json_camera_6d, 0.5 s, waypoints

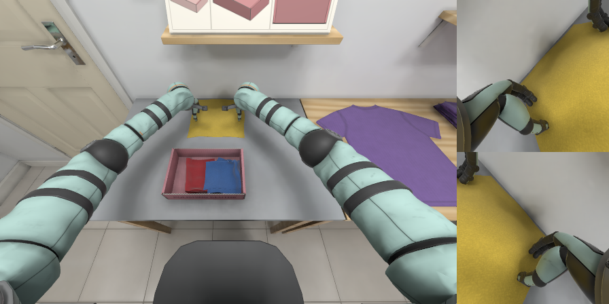R 49 -175 718, 0 54 84, 0 -84 54, 39, tips 13 13 104, 18 65 105, 4 65 105. L -150 -175 718, 0 54 84, 0 84 -54, 40, tips 13 -13 104, 18 -65 105, 4 -66 105. Base. Head 0 45. Camera 1281, 0 -54 -84
{"right": {"position": [0.049, -0.175, 0.718], "rotation": [-1.000, 0.002, -0.005, -0.004, -0.842, 0.540], "gripper": 0.039, "thumb": [0.013, 0.013, 0.104], "index": [0.018, 0.065, 0.105], "middle": [0.004, 0.065, 0.105]}, "left": {"position": [-0.150, -0.175, 0.718], "rotation": [1.000, 0.000, 0.001, 0.000, 0.842, -0.540], "gripper": 0.040, "thumb": [0.013, -0.013, 0.104], "index": [0.018, -0.065, 0.105], "middle": [0.004, -0.066, 0.105]}, "base": [0.000, 0.000, 0.000], "head": [0.001, 0.787]}

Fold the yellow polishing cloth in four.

{"right": {"position": [0.049, -0.175, 0.720], "rotation": [-1.000, 0.015, -0.013, -0.020, -0.839, 0.543], "gripper": 0.028, "thumb": [0.013, 0.020, 0.104], "index": [0.018, 0.059, 0.105], "middle": [0.004, 0.060, 0.105]}, "left": {"position": [-0.150, -0.175, 0.719], "rotation": [1.000, 0.014, -0.004, -0.014, 0.842, -0.540], "gripper": 0.027, "thumb": [0.013, -0.020, 0.105], "index": [0.018, -0.058, 0.105], "middle": [0.003, -0.058, 0.105]}, "base": [0.000, 0.000, 0.000], "head": [0.002, 0.787]}
